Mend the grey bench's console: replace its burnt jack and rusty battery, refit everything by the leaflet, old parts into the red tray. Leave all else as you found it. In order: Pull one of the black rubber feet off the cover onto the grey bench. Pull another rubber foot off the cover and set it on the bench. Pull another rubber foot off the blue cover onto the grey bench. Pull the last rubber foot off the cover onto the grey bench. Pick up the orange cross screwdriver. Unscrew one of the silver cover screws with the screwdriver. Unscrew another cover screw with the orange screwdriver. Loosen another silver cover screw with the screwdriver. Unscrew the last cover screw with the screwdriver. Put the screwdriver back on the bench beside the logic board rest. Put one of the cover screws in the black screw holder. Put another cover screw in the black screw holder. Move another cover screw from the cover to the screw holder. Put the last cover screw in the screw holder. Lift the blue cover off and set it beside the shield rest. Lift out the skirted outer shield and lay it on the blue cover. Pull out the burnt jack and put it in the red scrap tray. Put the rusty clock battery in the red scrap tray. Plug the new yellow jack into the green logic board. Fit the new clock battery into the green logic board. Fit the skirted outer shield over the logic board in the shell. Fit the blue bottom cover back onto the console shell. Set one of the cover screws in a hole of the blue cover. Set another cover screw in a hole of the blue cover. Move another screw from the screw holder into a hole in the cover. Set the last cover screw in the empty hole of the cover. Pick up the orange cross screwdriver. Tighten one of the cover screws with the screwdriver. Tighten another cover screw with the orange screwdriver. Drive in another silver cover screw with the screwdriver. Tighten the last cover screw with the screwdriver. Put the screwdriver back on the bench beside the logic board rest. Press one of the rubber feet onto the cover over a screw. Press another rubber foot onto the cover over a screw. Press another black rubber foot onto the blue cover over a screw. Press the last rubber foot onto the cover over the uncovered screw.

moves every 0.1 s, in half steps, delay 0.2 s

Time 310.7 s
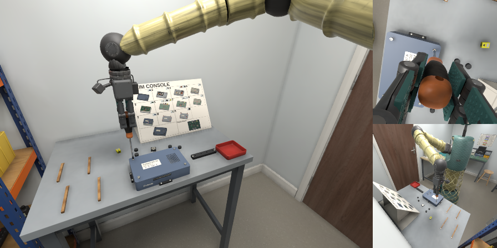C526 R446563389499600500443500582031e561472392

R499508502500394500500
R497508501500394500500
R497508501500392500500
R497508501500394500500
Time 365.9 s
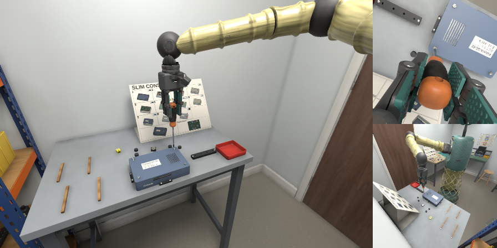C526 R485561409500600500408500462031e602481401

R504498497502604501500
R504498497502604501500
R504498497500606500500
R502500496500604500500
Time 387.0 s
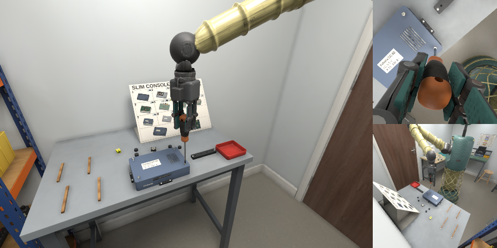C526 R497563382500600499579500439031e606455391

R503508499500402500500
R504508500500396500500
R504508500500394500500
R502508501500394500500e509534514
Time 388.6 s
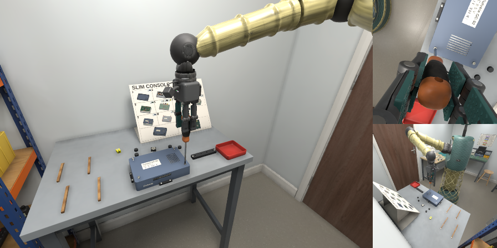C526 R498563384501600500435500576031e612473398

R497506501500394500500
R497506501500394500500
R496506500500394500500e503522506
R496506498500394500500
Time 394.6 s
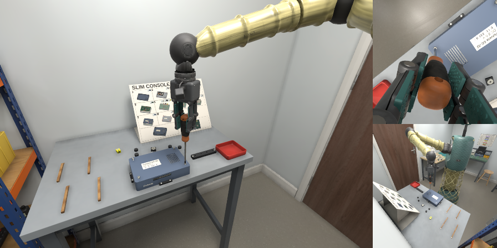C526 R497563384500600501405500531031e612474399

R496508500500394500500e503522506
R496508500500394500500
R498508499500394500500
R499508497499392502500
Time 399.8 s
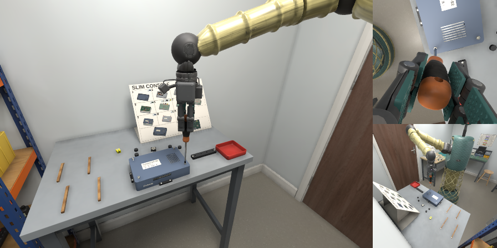C526 R498563383500600500490500600031e611469397

R498506504500394500500
R498506504500392500500
R496506503500392500500
R496506503500394500500
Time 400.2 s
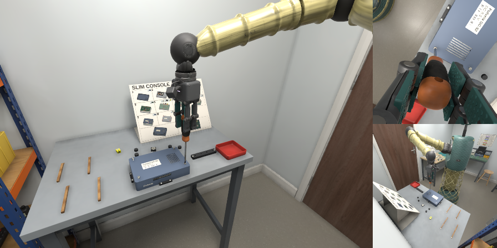C526 R498563384500600500423500564031e612473398

R497506501500394500500
R497508501500392500500
R496508500500394500500e505522507
R496506500500394500500
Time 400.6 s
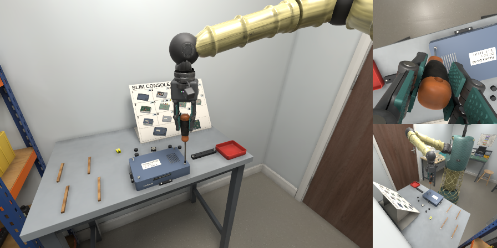C526 R497563384500600500400500492031e612475399

R496506498500394500500
R499508497499392502500
R499508497499392502500
R499508497500392500500
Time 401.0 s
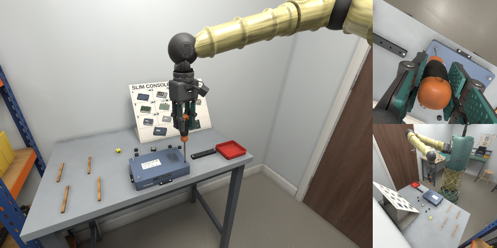C526 R496563383500600501434501425031e612478400

R497508496500410500500
R498508499500450500500
R500508500499482502500
hold
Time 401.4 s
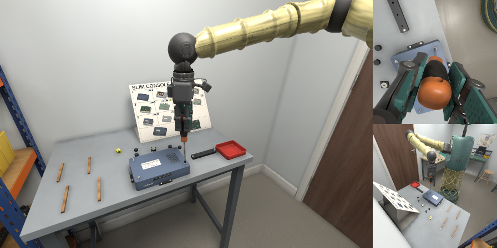C526 R496563383500600501488501401031e611479400

hold
R499498502500520500500
R499490502500546500500e504500500
R499488502501572503500
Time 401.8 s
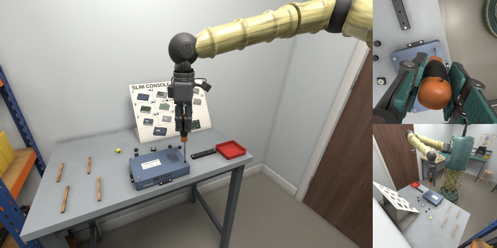C526 R496563383500600500484500401031e612479400

R502492501502592501500
R504496502500602500500
R501500503500604500500
R501500503500604500500
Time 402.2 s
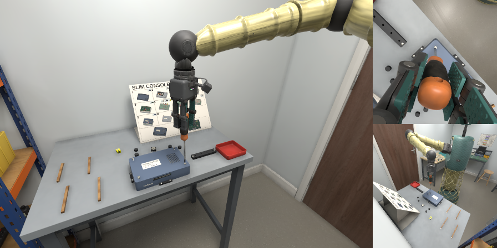C526 R497561384500600501428500430031e612477400

R502498501500606500500
R504498500502604501500e502490496
R503498499502604501500
R504500497500604500500
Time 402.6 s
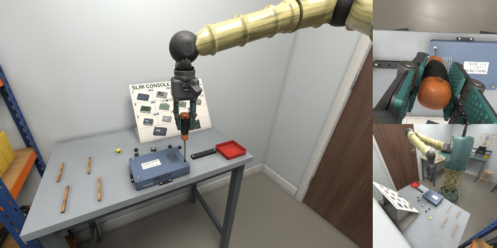C526 R497561384500600501400500501031e612475399

R504498497500604500500
R504498497500606500500
R505498496500606500500
R503498495500604500500e498488495
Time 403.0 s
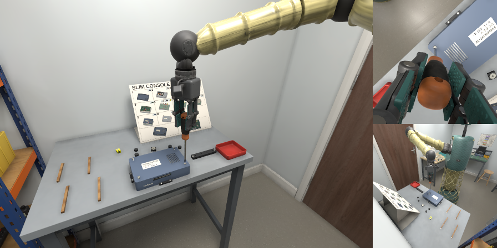C526 R498562384500600500430500571031e612471398

R500498496502604501500
R500500496501606498500
R500498496500606500500
R498498495502604501500
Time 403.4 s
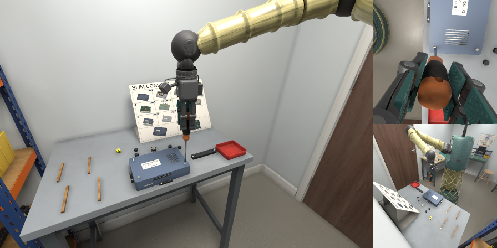C526 R498562383500600500490500600031e612469397

R500500496502604501500e497482494
R498498495500604500500
R497498496500604500500
R496498495500604500500
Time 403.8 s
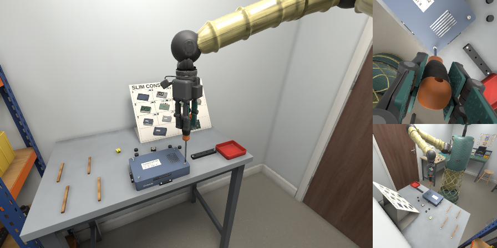C526 R498562382500600500563500577031e611464395

R497500496500606500500
R496502498502606501500
R496506500503604499500e483476489
R496512500500600500500
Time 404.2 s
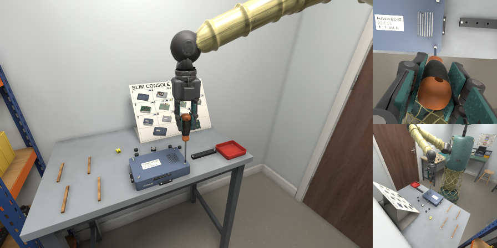C526 R498562382499600499600501500031e607457392

R498512499500542500500
R503506499500460500500
R503506499500410500500
R504506500498396499500
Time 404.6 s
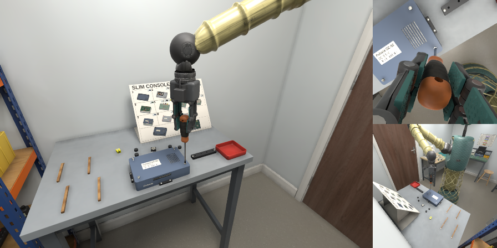C526 R497563382499600500596501474031e606456391

R504506500498394499500
R504506500500394500500
R504506502501392498500
R503506504499392497500
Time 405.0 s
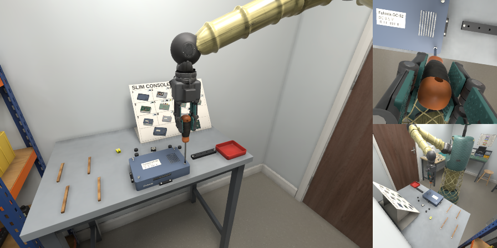C526 R498563382500600500588500548031e609461394

R502506505499392497500
R503506504500394500500e510532512
R503506504500394500500
R500506504500394500500
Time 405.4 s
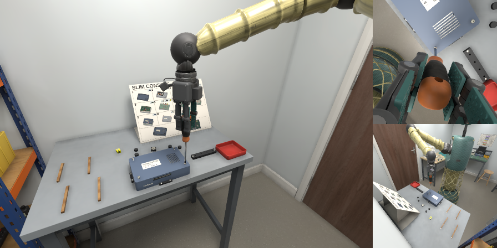C526 R498563383500600500538500593031e610465395

R498506504501394498500
R498506504501394498500
R498506504500392500500
R498506504500392500500
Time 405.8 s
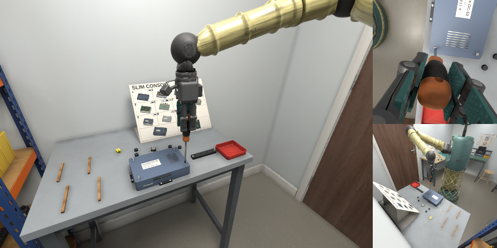C526 R498563383501600500454500589031e611470397

R496506503500394500500
R495506502500394500500e498524508
R496506500500394500500
R497508501500392500500
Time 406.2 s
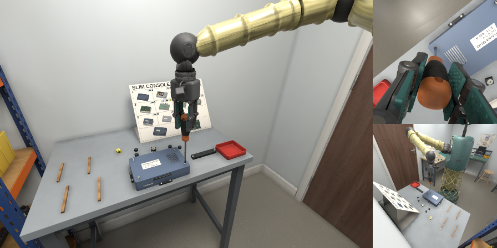C526 R497563384501600500405501531031e611474398

R498508499499394502500
R496506498500394500500
R496508498500394500500
R496508498500392500500
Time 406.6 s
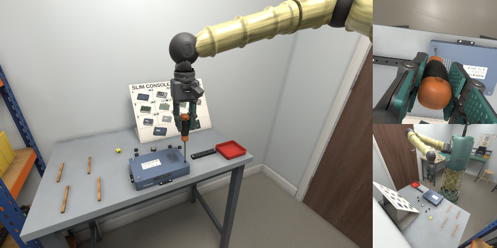C526 R497563384500600501411500455031e612476399

R499508497499392502500
R499508497499394502500e506522506
R499508497500410500500e502522505
R498508499500448500500
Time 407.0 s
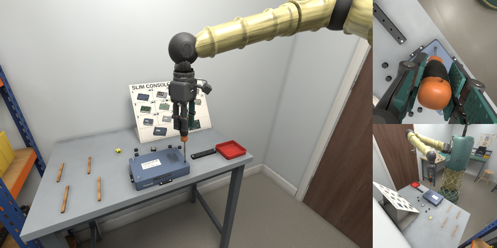C526 R496563383500600501468500405031e612479400

hold
hold
R500498500499520502500
R499490502499544502500
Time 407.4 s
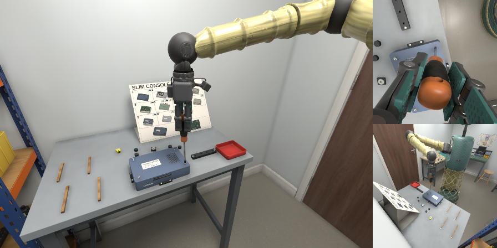C526 R496563383500600501489501401031e612480400

R501488503501572503500
R502492501502594501500
R502496501500602500500
R501498503500604500500
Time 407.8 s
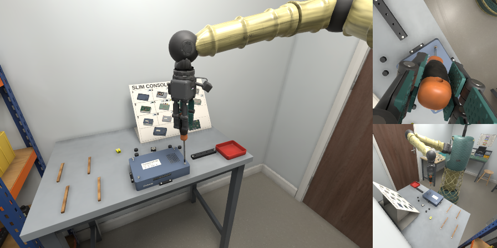C526 R497561383499600501443500418031e613478400

R501500503500604500500
R504500500500604500500e499490497
R503496499502606501500
R503498499502604501500
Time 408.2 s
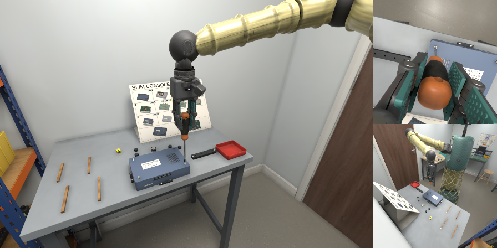C526 R497561384500600500402500482031e612475399

R503500499500604500500
R504498497500604500500
R504498497500604500500e500488496
R505498496500604500500
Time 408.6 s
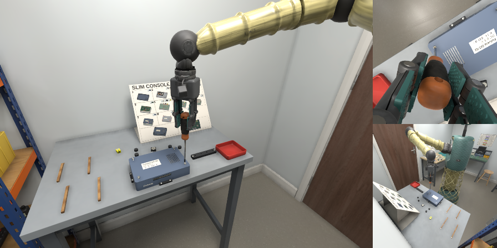C526 R498561384500600501417500556031e612471398

R502500496500606500500
R500498496500606500500
R501498494500604500500
R501498494503604499500
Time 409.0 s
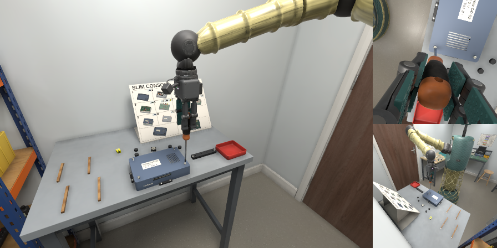C526 R498561383500600500481500598031e612468396

R500498496503604499500e495482493
R498498495500606500500
R497500496500606500500
R497498496500604500500
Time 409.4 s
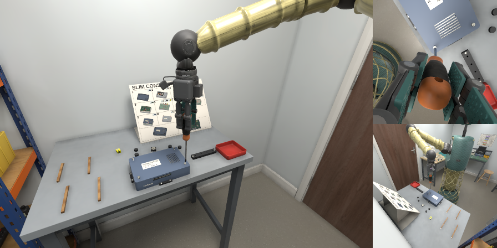C526 R498561382501600500555500583031e610464395

R497498496502604501500
R497498496502604501500
R497502496500606500500
R496508498500604500500e483476489
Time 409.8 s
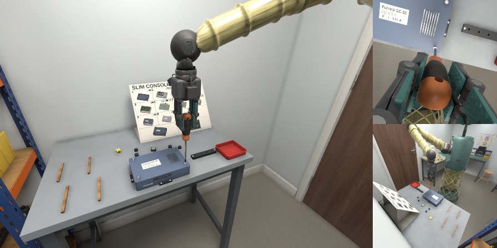C526 R498561382500600499598500520031e608458392

R496514500502602501500e481478490
R498510499500542500500e490494497
R501506498501460498500e502516508
R503506499501408498500
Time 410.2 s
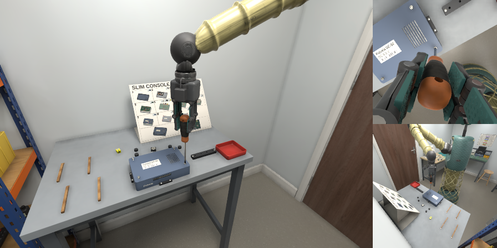C526 R497563382499600500592501461031e605453390

R505506503498394499500
R505506503498394499500
R504506502500394500500
R504506502501394498500
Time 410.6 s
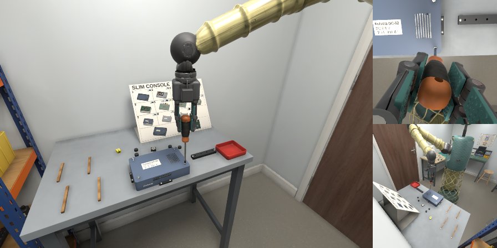C526 R498563382499600499595501530031e608460393

R503506504499394497500
R503506504499394497500
R503506504500392500500
R503506504500392500500
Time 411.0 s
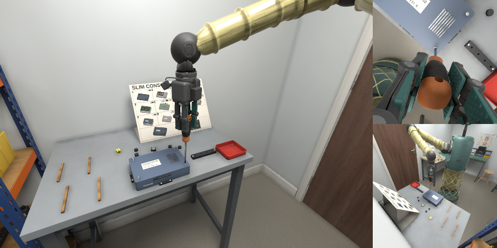C526 R498563383500600499547500588031e610464395

R500506504501394498500e503528511
R498506504501394498500
R498506504501394498500
R498506504500394500500
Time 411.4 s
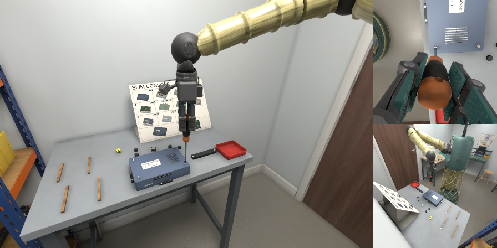C526 R498563383501600500471500596031e611469397

R498506504500394500500
R496506503500394500500
R496506503500394500500
R496506500500392500500
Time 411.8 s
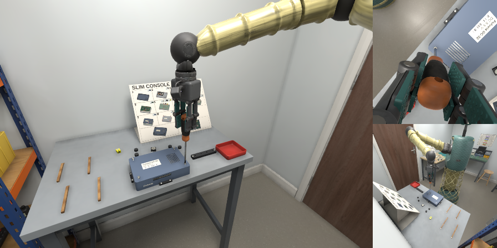C526 R498563384500600500413500549031e612472398

R496506500500392500500
R496506500500392500500e502524508
R496506498500394500500
R496506498500394500500
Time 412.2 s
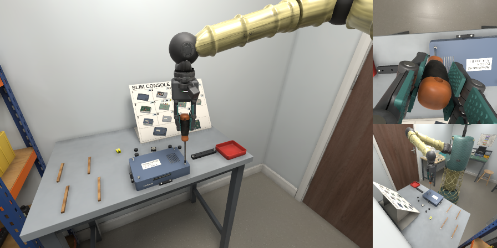C526 R497563384500600501402501482031e611474399

R496506498500394500500
R499506497500392500500
R499506497499394502500
R499506497500410500500
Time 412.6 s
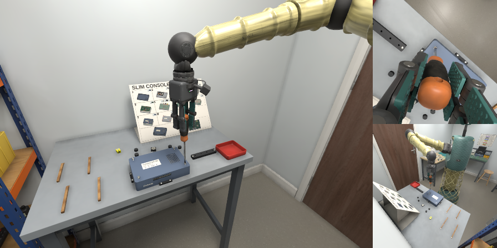C526 R496563383500600501450501413031e612478400

R498508499500448500500
hold
hold
hold
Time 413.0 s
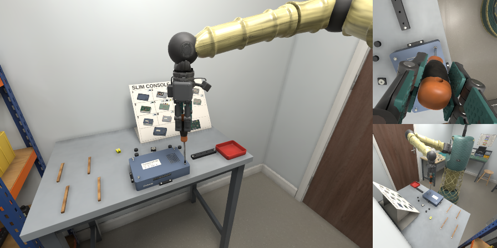C526 R496563383500600501490501401031e612479400

R500498500499520502500
R499490502499546502500
R501488503501572503500e504496497
R501492503502592501500e504494497
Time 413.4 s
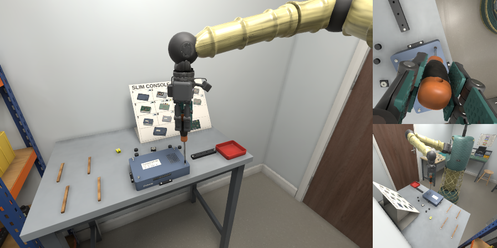C526 R496562383500600500473500404031e612478400

R502496501500602500500
R501498503500604500500
R502498501500604500500
R504500500500604500500
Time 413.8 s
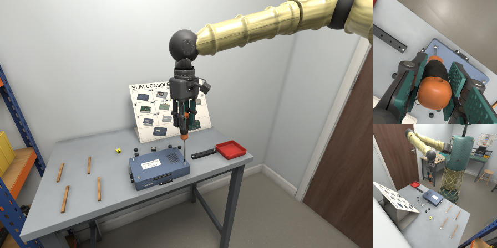C526 R496561384499600501416500445031e612476399

R504498500502606501500
R504500500501606498500e499488497
R503498499500604500500
R503498499500604500500
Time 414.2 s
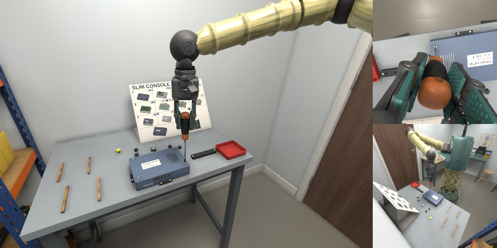C526 R497561384500600501402500521031e612473398

R504498497502604501500
R503498495502606501500
R503498495500606500500
R500498496500604500500e496486495
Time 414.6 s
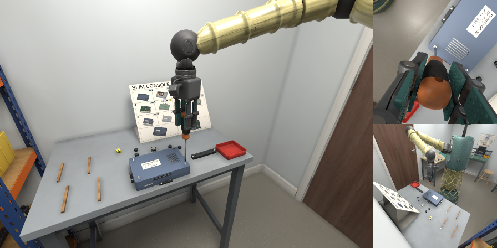C526 R498561384500600501445500584031e612469397

R500500496500604500500
R501500494500604500500
R501498494500604500500
R498498495502606501500
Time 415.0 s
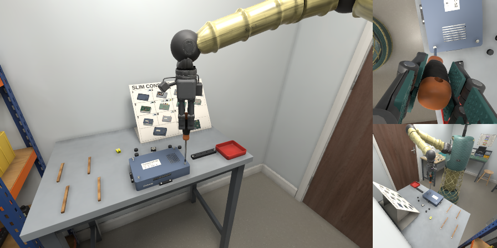C526 R498561383501600499519500598031e611466396

R497498496503606499500
R497498496500604500500
R497498496500604500500e492476489
R497500496500604500500
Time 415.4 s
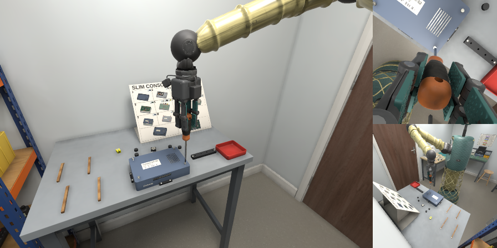C526 R498561382500600499583500556031e609460393

R495502497500606500500
R494506499502604501500
R496512498503600499500e482476488
R499510497500542500500e492496498
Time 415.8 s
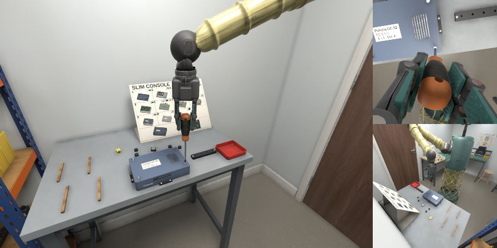C526 R497562382499600499598500481031e606454390

R503506499500460500500e506518510
R504506500498410499500
R504506502498394499500
R504506502498394499500
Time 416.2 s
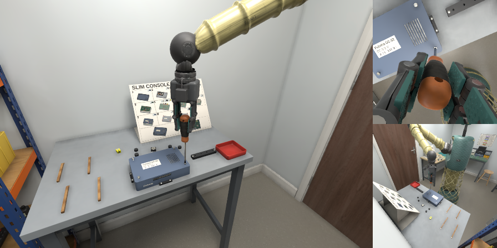C526 R497563382499600500600501492031e606455391

R504506500500394500500
R504506502500392500500
R503506504499392497500
R503506504499394497500
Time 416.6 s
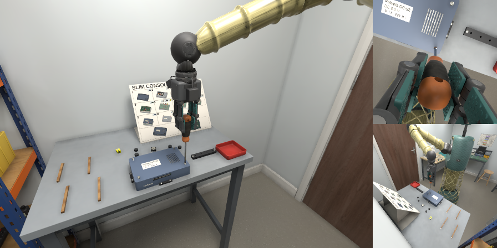C526 R498563382500600500577500564031e609461394

R503506504501394498500
R503506504500392500500e510532512
R502506505500392500500
R499506506501394498500
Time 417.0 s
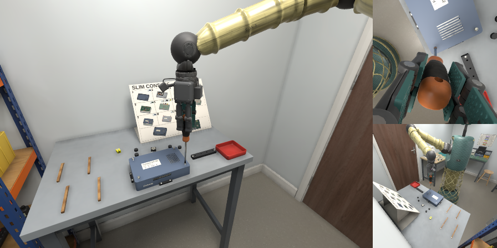C526 R498563383500600500510500600031e611466396

R498506504501394498500
R496506503501392498500
R498506504500392500500
R498506504500392500500
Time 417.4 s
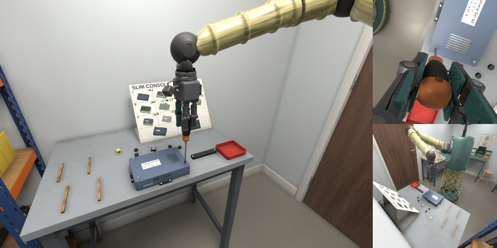C526 R498563383501600500437500578031e611470397

R496506503500394500500
R495506502500394500500e501524507
R496508500500394500500
R497506501500394500500
